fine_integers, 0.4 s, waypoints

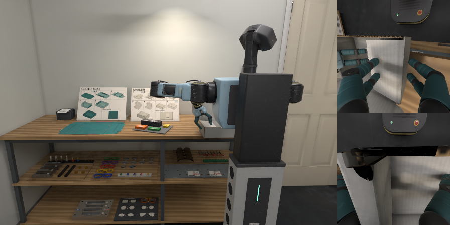R 443 -93 -4, 1 0 -100, -3 100 0, 112, tips 19 -95 113, 19 94 113, -19 94 113, -19 -94 113. L 435 116 76, 1 -39 -92, -3 92 -39, 60, tips 18 38 131, 19 -38 131, -19 -39 131, -19 38 131. Base. Camera -952 429 514, 97 -4 -25, -4 -100 1
44281,-9280,-352,-429,31350,-15,11170,1858,-9467,11275,1857,9432,11279,-1857,9420,11290,-1857,-9436,11277,43541,11630,7594,-476,30740,-6174,6005,1835,3816,13111,1857,-3809,13127,-1857,-3885,13116,-1857,3754,13091,0,0,0

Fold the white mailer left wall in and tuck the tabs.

44200,-9590,-1313,-415,31418,28,11170,1858,-9491,11289,1857,9402,11323,-1857,9320,11306,-1857,-9466,11247,43629,11090,5828,-454,31351,-766,6037,1835,3825,13064,1857,-3839,13155,-1857,-3861,13163,-1857,3718,13098,9,9,1
